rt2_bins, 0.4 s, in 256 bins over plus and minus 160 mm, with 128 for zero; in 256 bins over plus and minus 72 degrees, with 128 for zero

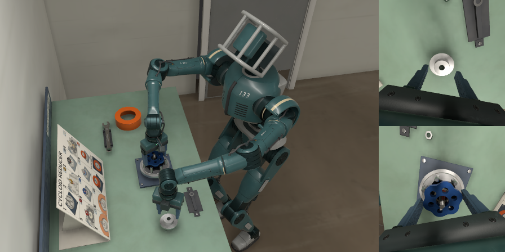R 518 -22 98, 1 0 -100, 99 10 1, 89. L 610 246 81, -1 0 -100, -64 77 1, 62. Base. Camera 1072 1039 1408, -41 -60 -68, -84 55 3

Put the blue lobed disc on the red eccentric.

0 128 127 120 128 128 128 72 128 128 128 128 128 128 110 128 128 128
